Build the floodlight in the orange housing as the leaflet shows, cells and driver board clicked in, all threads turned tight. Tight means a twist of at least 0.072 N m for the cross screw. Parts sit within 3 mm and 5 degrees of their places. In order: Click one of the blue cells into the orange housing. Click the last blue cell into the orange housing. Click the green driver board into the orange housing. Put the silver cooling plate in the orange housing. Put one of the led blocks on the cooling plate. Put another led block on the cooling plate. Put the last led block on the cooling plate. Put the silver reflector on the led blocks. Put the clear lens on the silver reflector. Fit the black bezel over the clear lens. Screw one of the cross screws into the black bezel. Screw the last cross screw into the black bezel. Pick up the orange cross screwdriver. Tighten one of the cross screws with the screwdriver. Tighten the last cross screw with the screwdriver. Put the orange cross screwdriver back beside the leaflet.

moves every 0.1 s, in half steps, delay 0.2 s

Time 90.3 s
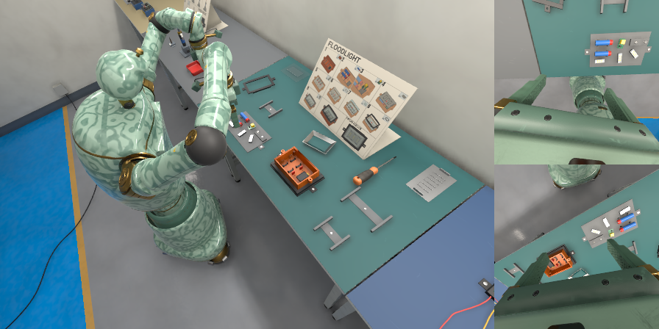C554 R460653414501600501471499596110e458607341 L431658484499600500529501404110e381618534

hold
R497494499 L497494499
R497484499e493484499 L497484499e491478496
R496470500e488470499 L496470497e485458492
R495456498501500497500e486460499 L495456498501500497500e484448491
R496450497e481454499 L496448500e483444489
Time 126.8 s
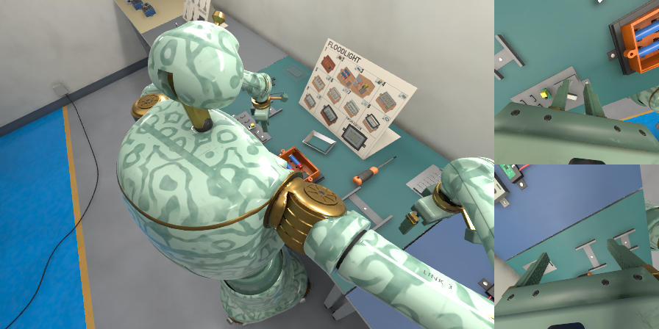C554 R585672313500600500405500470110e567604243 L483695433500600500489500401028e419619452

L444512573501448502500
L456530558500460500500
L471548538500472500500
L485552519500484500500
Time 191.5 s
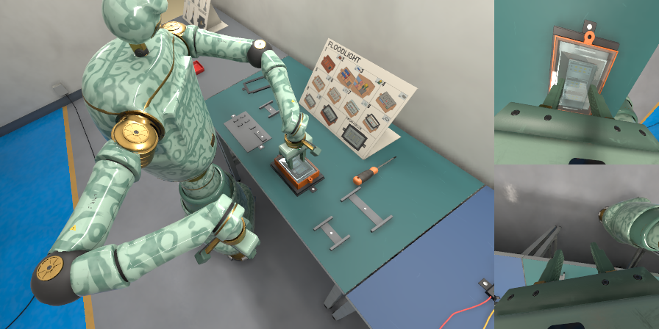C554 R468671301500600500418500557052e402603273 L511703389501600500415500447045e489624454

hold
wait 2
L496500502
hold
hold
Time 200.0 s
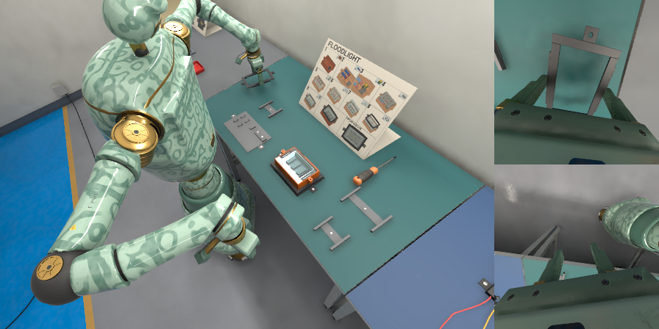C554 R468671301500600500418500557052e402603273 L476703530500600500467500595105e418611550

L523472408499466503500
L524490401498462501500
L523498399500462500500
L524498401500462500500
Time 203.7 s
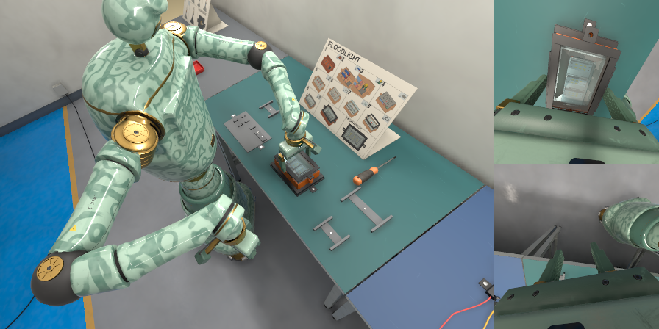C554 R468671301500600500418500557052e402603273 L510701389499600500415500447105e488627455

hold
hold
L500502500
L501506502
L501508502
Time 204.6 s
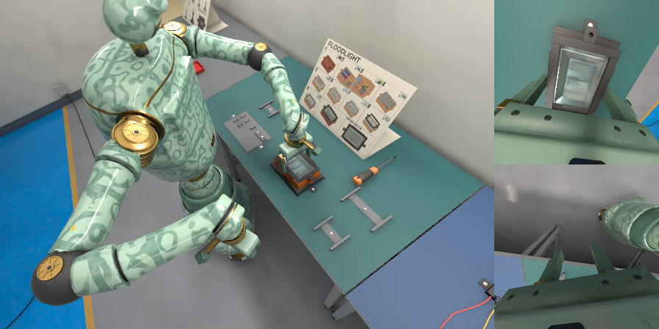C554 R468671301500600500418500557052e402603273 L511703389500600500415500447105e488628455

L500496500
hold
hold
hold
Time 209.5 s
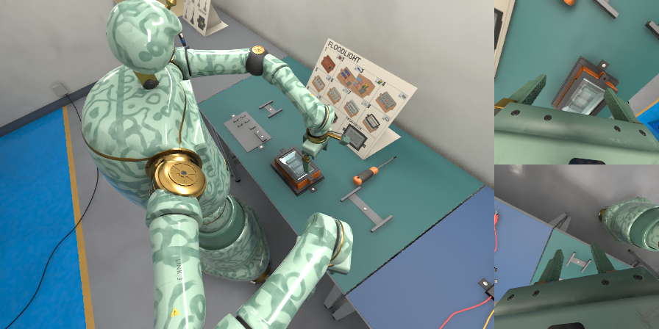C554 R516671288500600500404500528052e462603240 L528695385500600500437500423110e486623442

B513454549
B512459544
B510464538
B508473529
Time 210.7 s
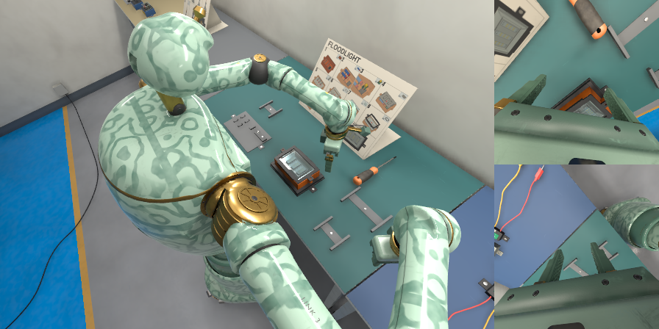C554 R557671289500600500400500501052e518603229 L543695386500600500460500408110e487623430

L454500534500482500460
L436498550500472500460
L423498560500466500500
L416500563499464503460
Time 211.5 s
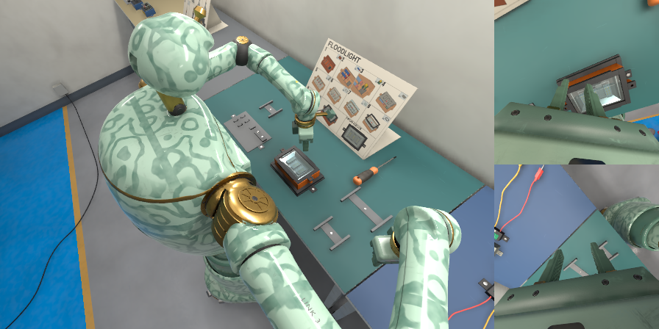C554 R557671289500600500400500501052e518603229 L518695404501600500495500400020e473619453

L414500564499464503500
L414500564499464503500
L413502567500462500500
L412506565500462500500
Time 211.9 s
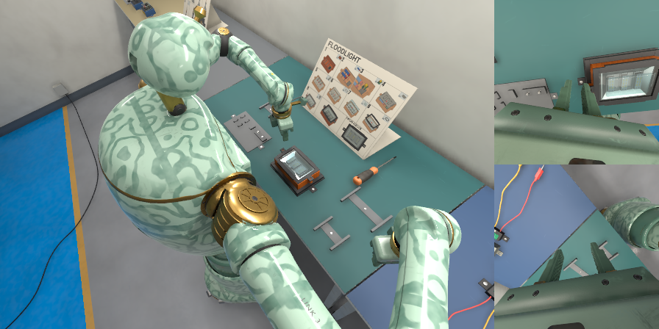C554 R557671289500600500400500501052e518603229 L502695416500600500519500402020e456616467

L417510561501466502500
L433532549501472502500
L454552536501480502500
L475556520501490502500
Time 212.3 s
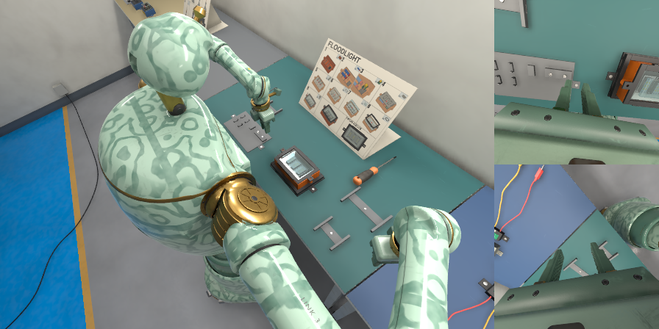C554 R557671289500600500400500501052e518603229 L482697431501600500547500412020e434615476

L490548507500496500500
L498528501
L500508500500500500500
hold
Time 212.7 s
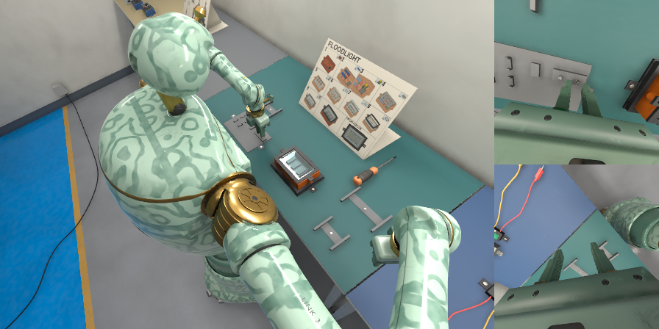C554 R557671289500600500400500501052e518603229 L477708434500600500553500415020e428621477

hold
L503512501
L504524500
L504518500
L502506499
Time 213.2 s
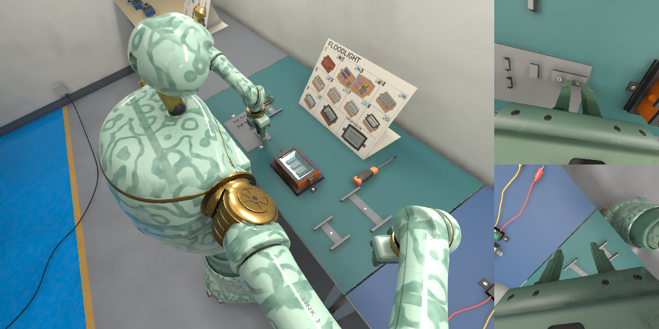C554 R557671289500600500400500501052e518603229 L477709434500600500553500415020e428622476

hold
hold
L500500500500500500487
hold
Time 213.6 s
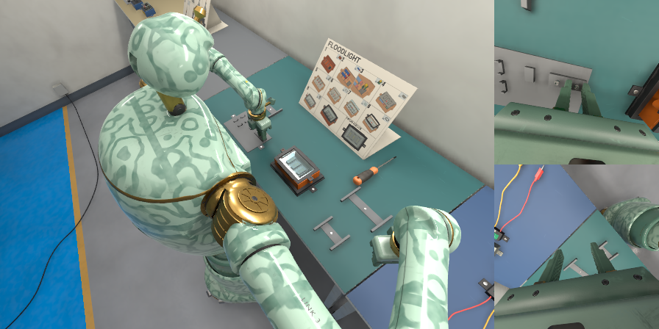C554 R557671289500600500400500501052e518603229 L478712434500600500553500415020e429623476

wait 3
L500498500500500500497
hold
hold
L497500499
L497486499
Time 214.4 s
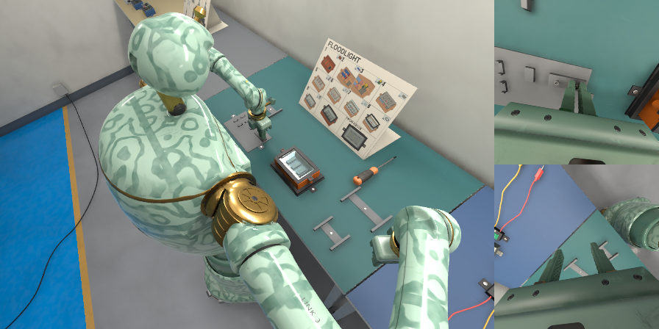C554 R557671289500600500400500501052e518603229 L478712434500600500553500415008e429623476

L500462500
L502436499
L500416496500498500500
L513422477500482500500
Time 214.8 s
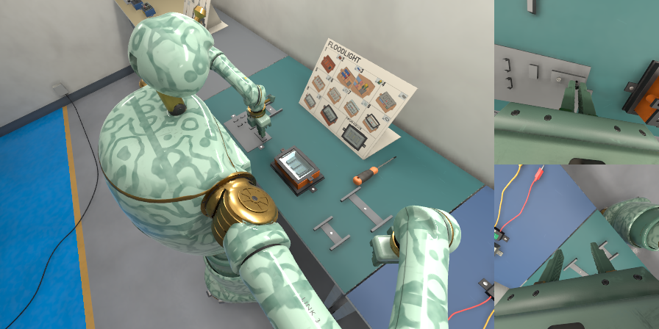C554 R557671289500600500400500501052e518603229 L478706434500600500553500415008e428621476

L536450449500458500500
L556474427500440500500
L563490419498434501500
L560498418498432501500
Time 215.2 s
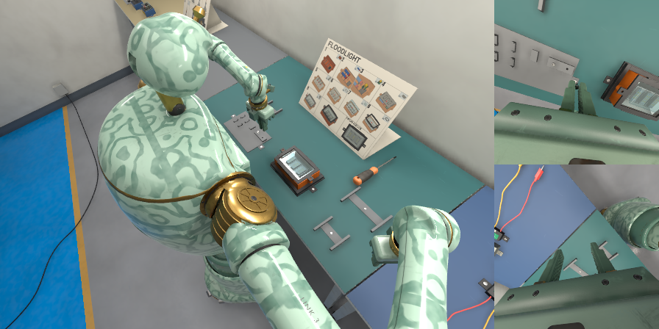C554 R557671289500600500400500501052e518603229 L483693427500600500570500429008e433614476

L558500421499434498500
L546510437499448498500
L528526460499468498500
L513528482499484498500
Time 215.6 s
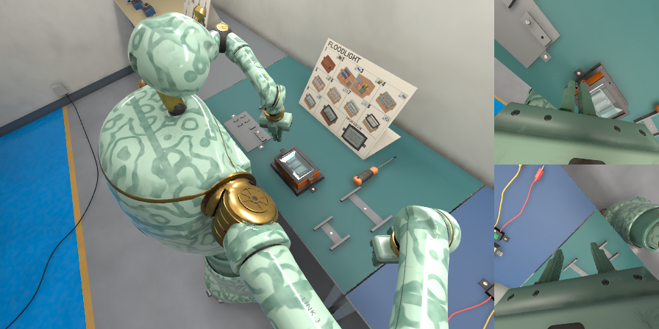C554 R557671289500600500400500501052e518603229 L497692410500600501596500470008e456612467

L503516494
hold
hold
hold
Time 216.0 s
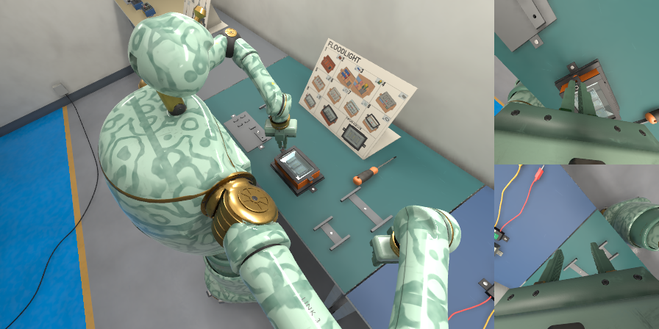C554 R557671289500600500400500501052e518603229 L499697406500600500598500481008e463615463

L498502501
L498506501
L498508501
L499510498
L499510498
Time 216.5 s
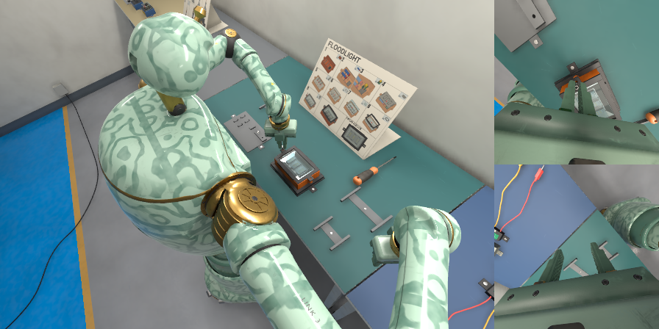C554 R557671289500600500400500501052e518603229 L499697406500600500598500481008e463616463

L500508500
L500508500
L498508501
L498506501
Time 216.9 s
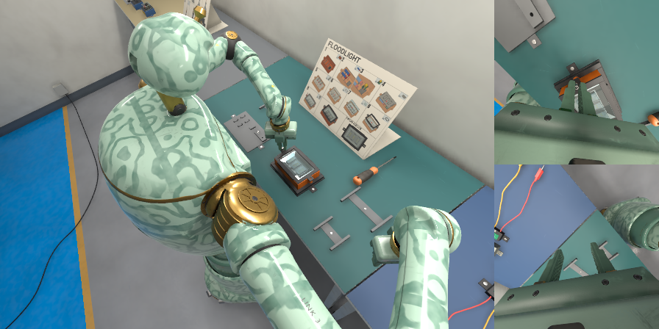C554 R557671289500600500400500501052e518603229 L499700406500600500598500481008e463617462

hold
hold
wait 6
L500500500500550500500
L498500501501600502500
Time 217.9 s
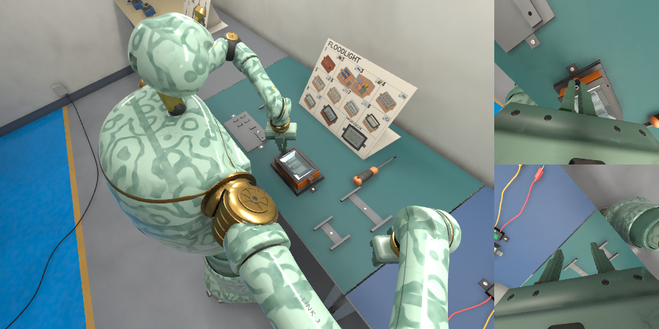C554 R557671289500600500400500501052e518603229 L499701406500600500598500481008e463618462

L498500501501616502500
L500500500500616500500
L498500501500618500500
L498500501503618501500
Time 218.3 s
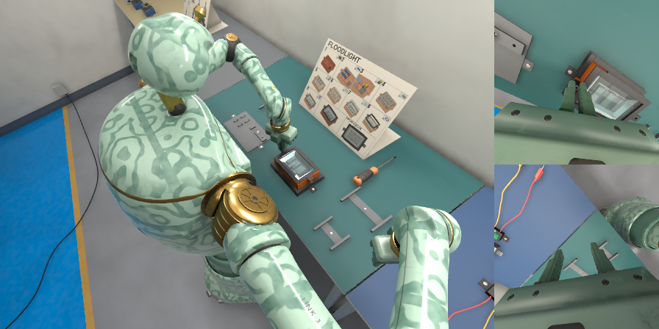C554 R557671289500600500400500501052e518603229 L499701406500600500571500430008e462619462

L498500501503618501500
L498500501501618502500
L499500503501620502500
L499500503502618499500
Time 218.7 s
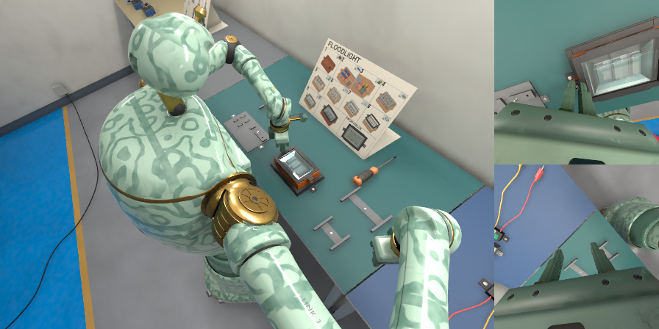C554 R557671289500600500400500501052e518603229 L499701406500600500490500401008e462621463

L499500503502618499500
L499500503503618501500
L499500503503616501500
L499500503503618501500
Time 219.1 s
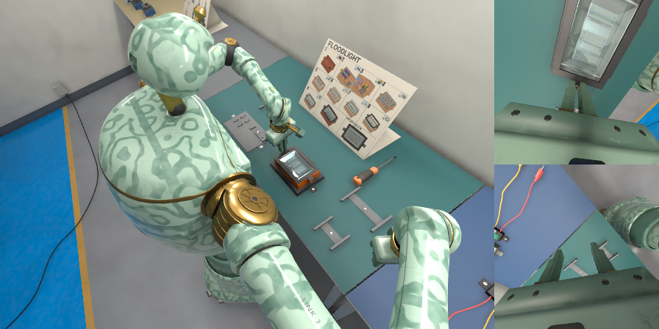C554 R557671289500600500400500501052e518603229 L499701406500600500415500447008e460623463

L500500504500618500500
L500500504500618500500
L499500503502618499500
L499500503502616499500
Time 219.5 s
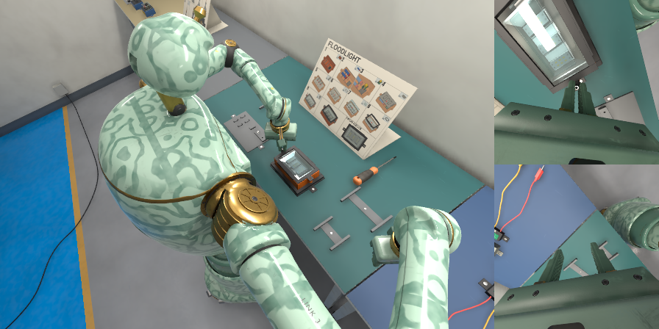C554 R557671289500600500400500501052e518603229 L499701406500600499406500533008e460625463

L501500502502618499500
L501500502502618499500
L501500502502618499500
L501500502502618499500
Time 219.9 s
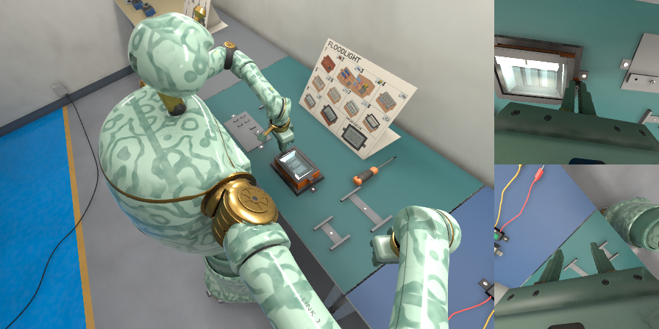C554 R557671289500600500400500501052e518603229 L499701406500600499467501594008e459627463

L501500502502616499500
L501500502503616501500
L500500500501618502500
L500500500500610500500
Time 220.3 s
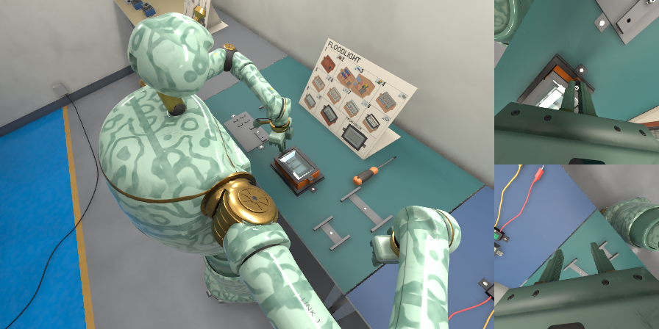C554 R557671289500600500400500501052e518603229 L499701406500600500553500585008e458629463

L500500500500568500500
L500500500500522500500
hold
hold
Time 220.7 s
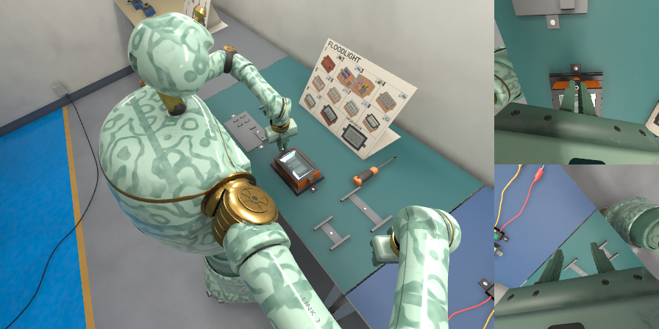C554 R557671289500600500400500501052e518603229 L499701406500600500596500526008e458630463

L500500500500450500506
L500500500500400500500
L500500500499384498500e500498500
L499498498499382498500
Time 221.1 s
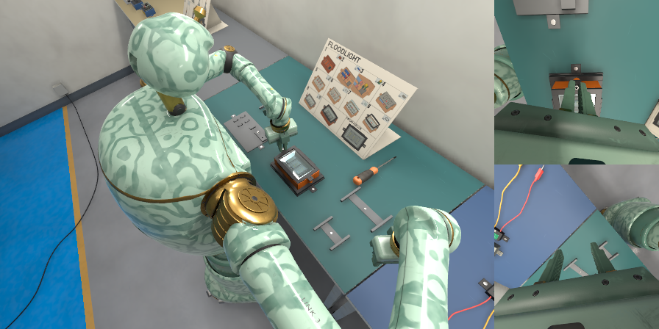C554 R557671289500600500400500501052e518603229 L499701406500600500592500540014e458630463

L497498499500382500500
L500500500500382500500
L500500500500382500500
L500498500499384498500
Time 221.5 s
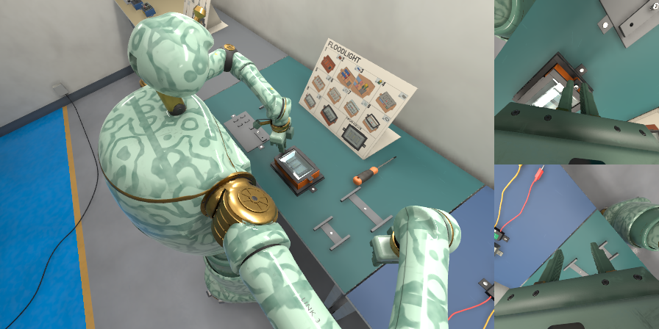C554 R557671289500600500400500501052e518603229 L499701406500600500527500596014e458629463

L500498500499384498500
L498500501500382500500
L500500500500382500500
L500498500500382500500
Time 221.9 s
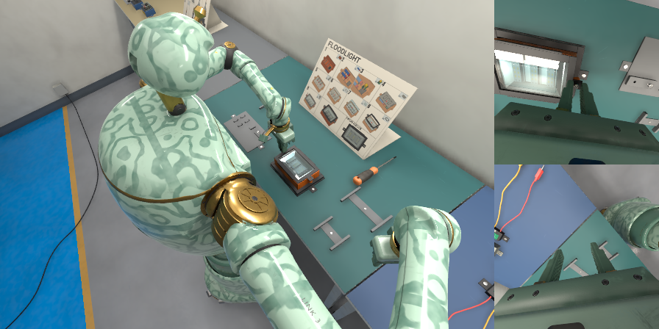C554 R557671289500600500400500501052e518603229 L499701406500600500441501581014e459627463

L497500499500382500500
L499500498500382500500
L500498500499384498500
L500498500499384498500e500500500
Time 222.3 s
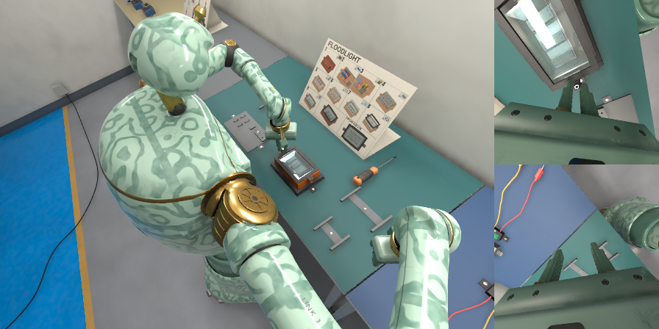C554 R557671289500600500400500501052e518603229 L499701406500600500400500504014e460624463

L498500501498382501500
L498500501498382501500
L500500500500382500500
L500498500499382498500
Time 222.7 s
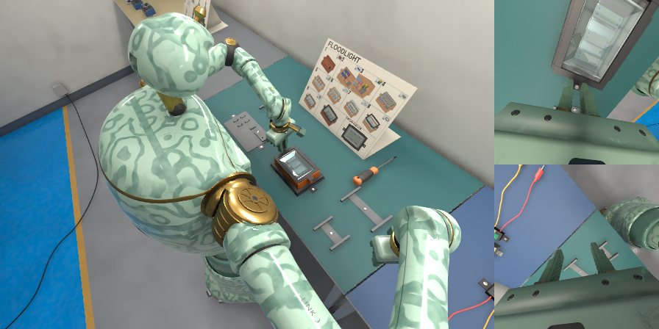C554 R557671289500600500400500501052e518603229 L499701406500600500434500425014e461623463

L500498500499384498500
L497500499500382500500
L499500498500382500500
L500498500499382498500
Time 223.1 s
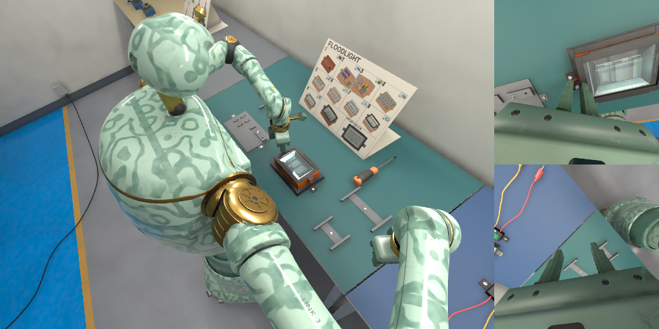C554 R557671289500600500400500501052e518603229 L499701406500600500518500402014e462621463

L500498500497382499500
L500500500497390499500
L500500500500430500500
hold
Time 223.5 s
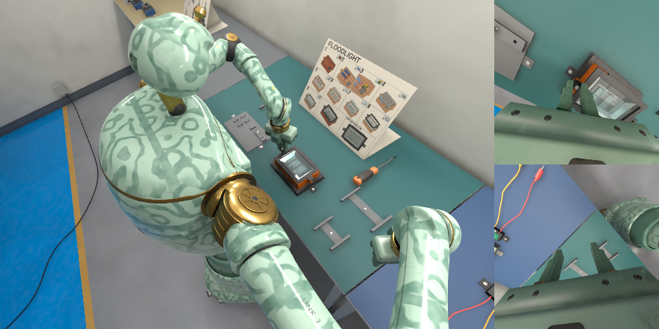C554 R557671289500600500400500501052e518603229 L499701406500600500588500452014e463619462

L498498501500498500500
hold
L499500498500508500493
L499500498500550500500
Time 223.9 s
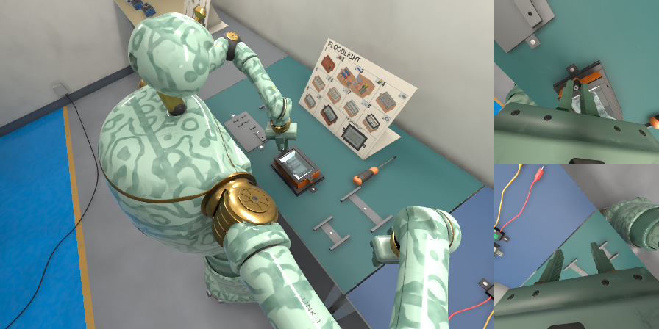C554 R557671289500600500400500501052e518603229 L499701406500600500598500481014e463618462

L500500500500596500500
L500500500500616500500
L498500501500618500500
L498500501500616500497
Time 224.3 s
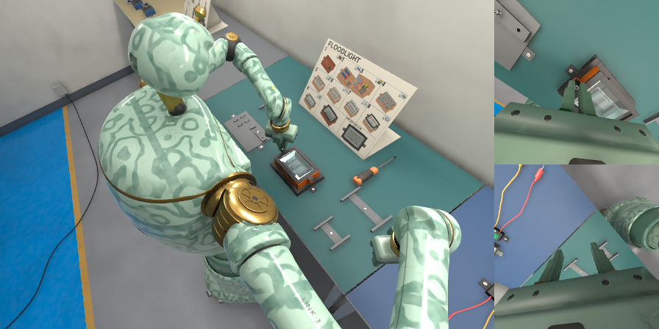C554 R557671289500600500400500501052e518603229 L499701406500600500585500447008e463619462

L498500501503618501504
L498500501503618501500
L498500501501618502500
L498500501500618500500
